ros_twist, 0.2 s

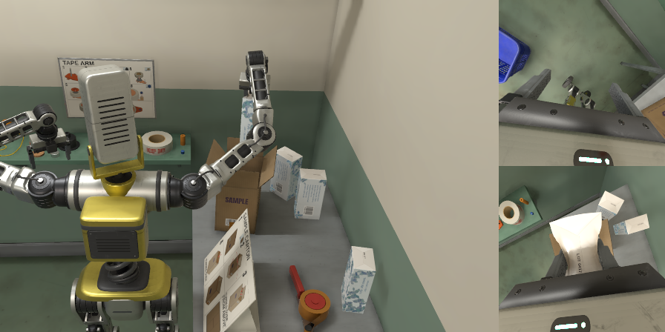R 530 -443 550, 36 -7 -93, -18 -98 0, 50. L 333 291 385, 18 11 -98, 50 -86 0, 110. Base. Camera -1164 -247 1400, 82 -10 -56, -7 -100 7

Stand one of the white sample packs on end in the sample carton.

right_twist: {linear: {x: 0.019, y: -0.030, z: -0.030}, angular: {x: -0.07, y: -0.20, z: 0.04}}
right_gripper: {position: 0.048}
left_twist: {linear: {x: 0.000, y: 0.000, z: 0.000}, angular: {x: 0.00, y: 0.00, z: 0.00}}
left_gripper: {position: 0.110}
cmd_vel: {linear: {x: 0.000, y: 0.000}, angular: {z: 0.00}}
